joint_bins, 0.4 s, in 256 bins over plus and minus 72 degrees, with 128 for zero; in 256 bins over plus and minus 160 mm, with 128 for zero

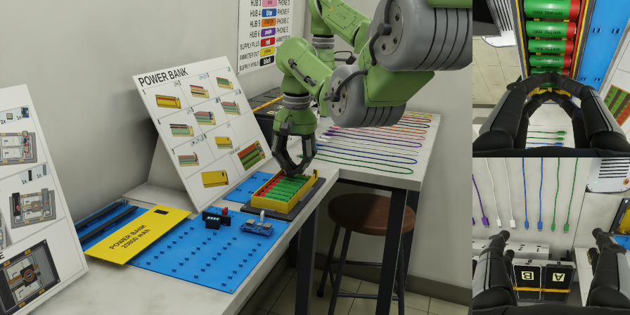R joints 52 -23 84 46 130 135 -12, 328 -516 142, 0 0 -100, 0 100 0, 126, tips 18 -74 147, 18 74 147, -18 74 147, -18 -75 146. L joints -58 13 25 61 143 118 13, 330 -234 44, -1 -8 -100, 99 -10 0, 0, tips 19 4 146, 18 -5 146, -18 -6 146, -18 4 146. Torso joints 766. Base. Camera 127 829 420, 29 -90 -31, -95 -32 3

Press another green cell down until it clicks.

128 129 127 128 128 128 128 255 128 128 128 128 128 128 128 128 128 128 128 128 130 124 127 131 129 126 127 0 128 128 128 128 128 128 128 128 128 128 128 128 129 128 128 128
